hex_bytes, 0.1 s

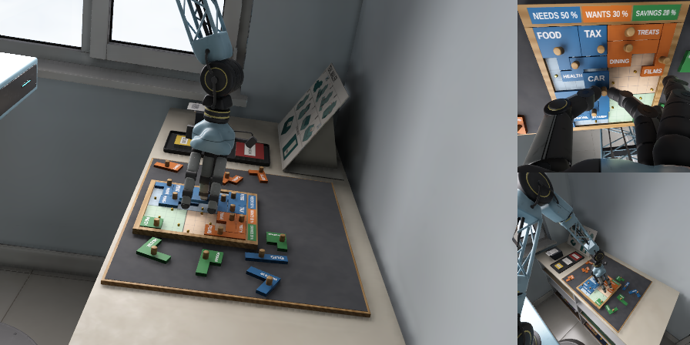R -32 628 1325, -1 100 -6, -8 -6 -99, 9, tips 0 -16 176, 30 106 171, 0 16 178, -30 105 171. Base. Camera 706, 6 39 92, 99 -15 0

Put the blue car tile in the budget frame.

800800800800800800FFF800800800800800800800800800800800800800800800
